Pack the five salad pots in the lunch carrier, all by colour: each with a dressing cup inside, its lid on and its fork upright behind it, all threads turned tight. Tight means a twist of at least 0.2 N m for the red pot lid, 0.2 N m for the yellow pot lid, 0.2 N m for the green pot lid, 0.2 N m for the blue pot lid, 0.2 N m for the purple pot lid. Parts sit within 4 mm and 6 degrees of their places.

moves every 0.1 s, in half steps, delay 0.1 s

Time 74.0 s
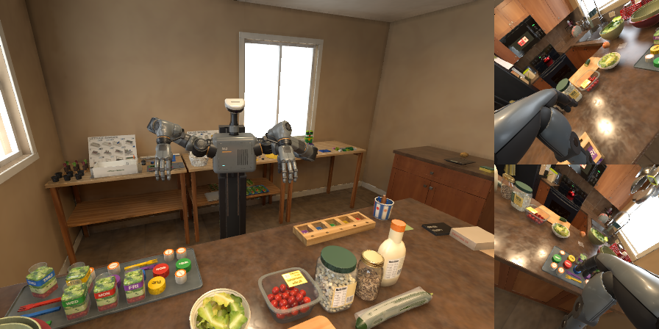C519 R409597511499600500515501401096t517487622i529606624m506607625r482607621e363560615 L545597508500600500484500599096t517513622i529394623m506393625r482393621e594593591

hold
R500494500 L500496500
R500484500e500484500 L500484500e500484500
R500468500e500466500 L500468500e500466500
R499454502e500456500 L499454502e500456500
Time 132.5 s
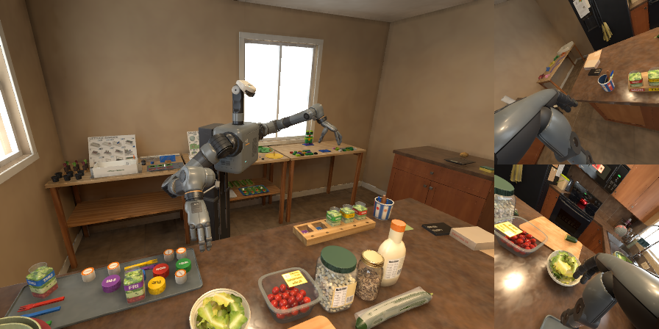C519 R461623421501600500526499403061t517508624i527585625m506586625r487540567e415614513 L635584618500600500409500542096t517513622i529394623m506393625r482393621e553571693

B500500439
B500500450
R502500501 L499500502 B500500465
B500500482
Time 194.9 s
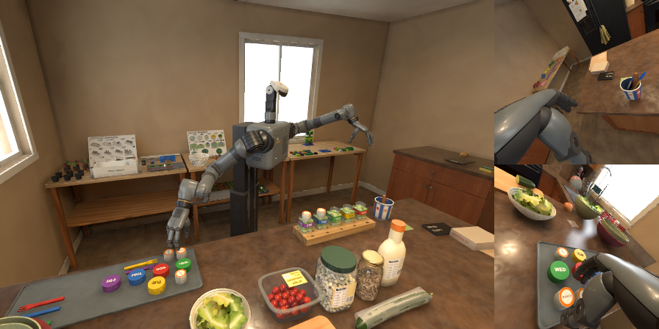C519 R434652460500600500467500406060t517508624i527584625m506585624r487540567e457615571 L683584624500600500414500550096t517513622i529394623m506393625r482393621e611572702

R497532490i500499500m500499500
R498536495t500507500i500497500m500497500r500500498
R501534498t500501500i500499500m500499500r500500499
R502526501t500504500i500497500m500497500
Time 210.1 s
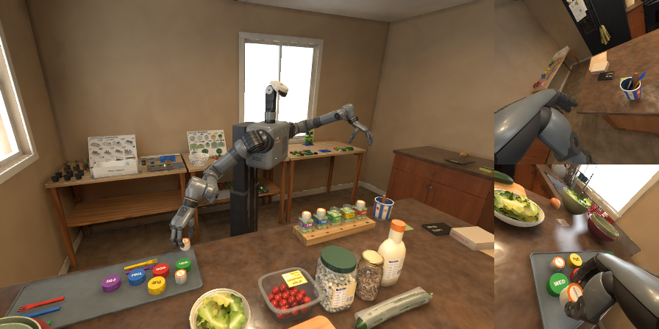C519 R447645452500600501455500411032t517522623i526570625m506570624r487540559e456616563 L683584623500600500414500550096t517513622i529394623m506393625r482393621e611572702

R636474478500464500500
R636474480500464500500r500501499e495502465
R636474480499462497500e494500457
R638474481499460497500e496502446
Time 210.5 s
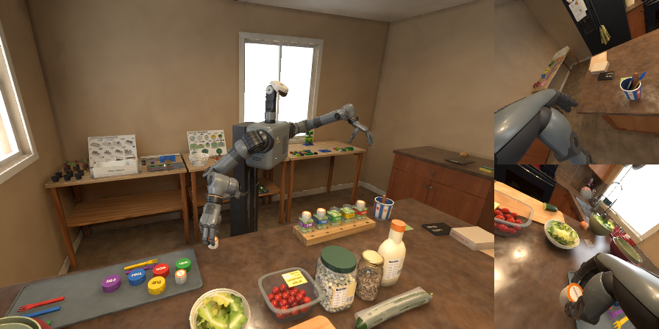C519 R476640449499600500481500402032t517522623i526570625m506570624r487542557e455617555 L683584623500600500414500550096t517513622i529394623m506393625r482393621e611572702

R636474480501458498500
R637472482500456500500
R637474487500454500500
R637474493499452497500
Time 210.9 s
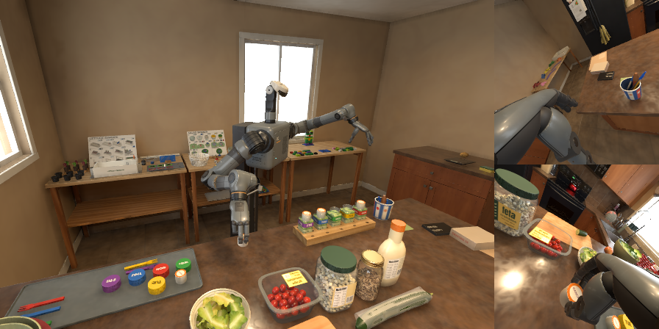C519 R502635446499600500508500400032t517522623i526570625m506570624r487542557e456618544 L683584623500600500414500550096t517513622i529394623m506393625r482393621e611572702

R637476502499452497500
R638482511499452497500
R636486521501452498500e521492427
R634490531500450500500
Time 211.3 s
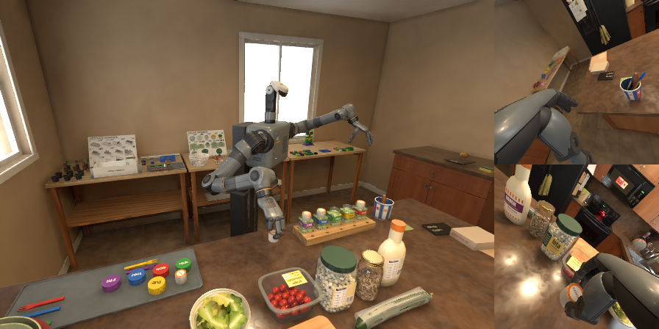C519 R532631447500600500543500410032t517522623i526570625m506570624r487542557e460618528 L683584623500600500414500550096t517513622i529394623m506393625r482393621e611572702

R632492543498450499500
R630490553499452497500
R626490562501452498500
R623490570501452498500
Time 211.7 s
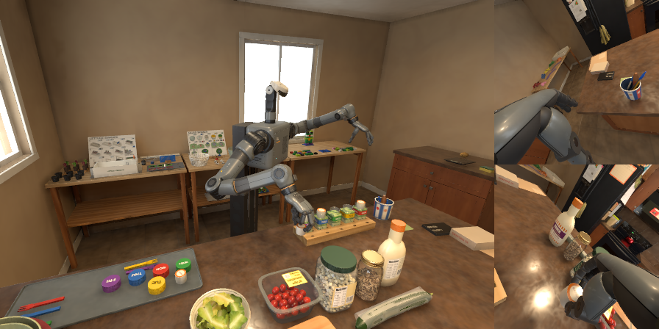C519 R560629457499600500572500431032t517522623i526570625m506570624r487542557e467616513 L683584623500600500414500550096t517513622i529394623m506393625r482393621e611572702

R617492578501454498500
R612492587502456496500
R607492593502458496500
R603492598501460498500
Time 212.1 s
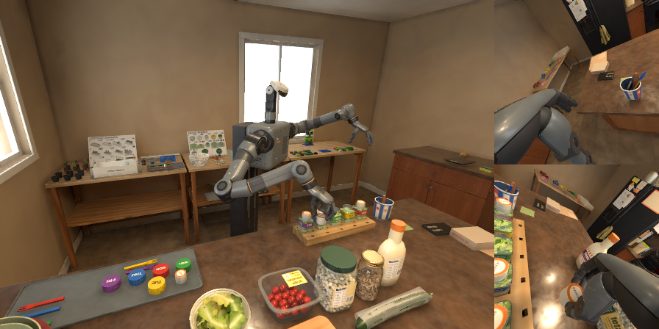C519 R584628475499600500591501459032t517522623i526570625m506570624r487542557e478614500 L683584623500600500414500550096t517513622i529394623m506393625r482393621e611572702

R603494598501462498500
R603496598501464498500
R604498599501466498500
R603498598501466498500
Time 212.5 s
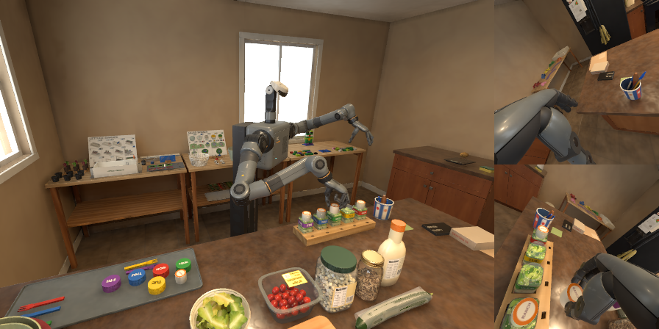C519 R605627496499600499599501485032t517522623i526570625m506570624r487542557e496613491 L683584623500600500414500550096t517513622i529394623m506393625r482393621e611572702

R601500597502468496500
R597502596502470496500
R583510583501474498500
R561522562501480498500
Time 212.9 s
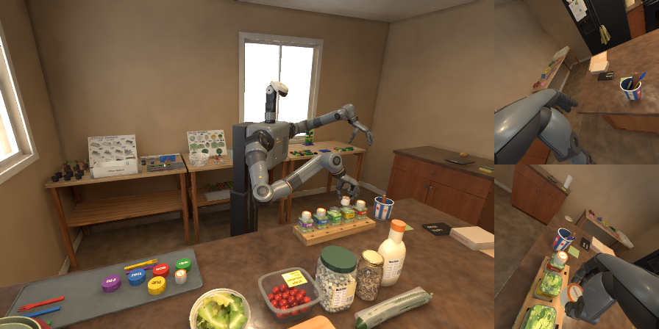C519 R625628516500600499600501508032t517522623i526570625m506570624r487542557e520614490 L683584623500600500414500550096t517513622i529394623m506393625r482393621e611572702

R539524537503488499500
R515512515
R503502503
hold
